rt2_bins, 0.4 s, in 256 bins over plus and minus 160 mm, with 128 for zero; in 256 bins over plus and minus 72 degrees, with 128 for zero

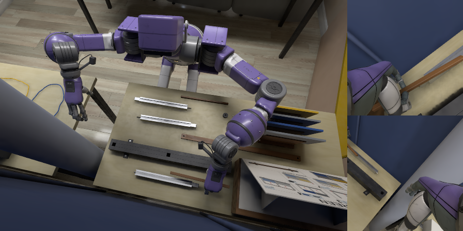R 484 -271 961, 0 0 -100, 99 16 0, 96, tips 15 -12 123, 21 106 124, 4 106 125, -13 107 122. L 655 272 801, -1 0 -100, -100 3 1, 2, tips 18 -34 106, 18 -58 107, 6 -45 63, -10 -43 57. Base. Camera 762 183 1657, -40 -13 -91, -22 97 -4

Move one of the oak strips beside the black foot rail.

0 128 128 128 128 128 128 0 128 128 128 128 128 128 128 128 128 128 128 128 110 105 148 127 148 131 255 128 126 127 128 130 128 128 128 127 128 128 127 128 128 128
